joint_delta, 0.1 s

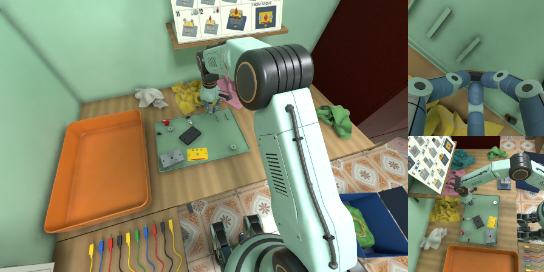R joints -8 40 71 -6 62 -97, 574 66 57, -4 -7 -100, -31 95 -5, 7, tips 0 -16 146, 11 8 147, -4 2 145. Torso joints 196. Base. Camera 47 197 633, 55 -10 -83, -18 -98 0

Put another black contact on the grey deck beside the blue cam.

R528426612510448701493t500502499i497497498m500500500 B500500500
